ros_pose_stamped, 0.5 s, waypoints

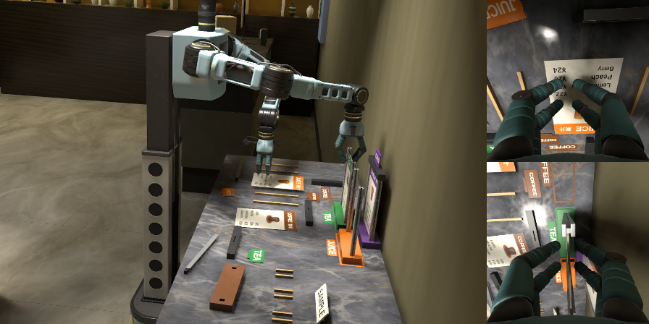R 599 -162 223, 4 0 -100, 100 -2 4, 19, tips 18 -18 131, 19 18 131, -19 18 131, -19 -18 131. L 293 52 67, 0 0 -100, 3 100 0, 13, tips 18 15 131, 19 -15 131, -19 -15 131, -19 15 131. Base. Camera 396 -1861 782, -9 94 -34, 99 12 5
right_pose: {position: {x: 0.5994, y: -0.1625, z: 0.2230}, orientation: {x: 0.715, y: 0.699, z: 0.015, w: 0.014}}
right_gripper: {position: 0.0195}
right_thumb: {thumb_x: 0.0184, thumb_y: -0.0180, thumb_z: 0.1310}
right_index: {index_x: 0.0186, index_y: 0.0177, index_z: 0.1311}
right_middle: {middle_x: -0.0186, middle_y: 0.0178, middle_z: 0.1311}
right_ring: {ring_x: -0.0186, ring_y: -0.0183, ring_z: 0.1314}
left_pose: {position: {x: 0.2930, y: 0.0522, z: 0.0669}, orientation: {x: -0.017, y: -1.000, z: 0.001, w: 0.000}}
left_gripper: {position: 0.0134}
left_thumb: {thumb_x: 0.0185, thumb_y: 0.0148, thumb_z: 0.1313}
left_index: {index_x: 0.0186, index_y: -0.0148, index_z: 0.1309}
left_middle: {middle_x: -0.0186, middle_y: -0.0149, middle_z: 0.1312}
left_ring: {ring_x: -0.0186, ring_y: 0.0146, ring_z: 0.1308}
base: {forward: 0.0000, left: 0.0000, turn_left: 0.000}

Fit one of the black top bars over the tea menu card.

right_pose: {position: {x: 0.5971, y: -0.1627, z: 0.2557}, orientation: {x: 0.715, y: 0.699, z: 0.014, w: 0.013}}
right_gripper: {position: 0.0196}
right_thumb: {thumb_x: 0.0184, thumb_y: -0.0173, thumb_z: 0.1312}
right_index: {index_x: 0.0186, index_y: 0.0176, index_z: 0.1311}
right_middle: {middle_x: -0.0186, middle_y: 0.0182, middle_z: 0.1313}
right_ring: {ring_x: -0.0186, ring_y: -0.0182, ring_z: 0.1315}
left_pose: {position: {x: 0.2926, y: 0.0522, z: 0.0669}, orientation: {x: -0.017, y: -1.000, z: 0.001, w: 0.000}}
left_gripper: {position: 0.0141}
left_thumb: {thumb_x: 0.0185, thumb_y: 0.0150, thumb_z: 0.1314}
left_index: {index_x: 0.0186, index_y: -0.0154, index_z: 0.1310}
left_middle: {middle_x: -0.0186, middle_y: -0.0148, middle_z: 0.1312}
left_ring: {ring_x: -0.0186, ring_y: 0.0150, ring_z: 0.1309}
